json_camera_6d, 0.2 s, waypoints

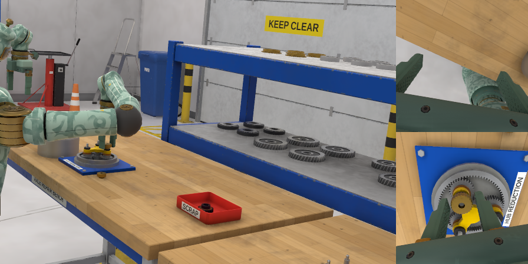R -313 43 1976, -9 98 20, -62 10 -78, 38. L -709 -168 2269, -9 98 20, 76 20 -62, 110. Base. Camera 537, 9 -98 -19
{"right": {"position": [-0.313, 0.043, 1.976], "rotation": [0.783, 0.191, -0.592, -0.615, 0.100, -0.782], "gripper": 0.038}, "left": {"position": [-0.709, -0.168, 2.269], "rotation": [0.639, -0.092, 0.763, 0.763, 0.196, -0.616], "gripper": 0.110}, "base": [0.000, 0.000, 0.000]}

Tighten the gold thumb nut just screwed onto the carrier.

{"right": {"position": [-0.312, 0.042, 1.976], "rotation": [0.974, 0.128, -0.189, -0.209, 0.171, -0.963], "gripper": 0.038}, "left": {"position": [-0.709, -0.168, 2.269], "rotation": [0.639, -0.092, 0.763, 0.763, 0.196, -0.616], "gripper": 0.110}, "base": [0.000, 0.000, 0.000]}
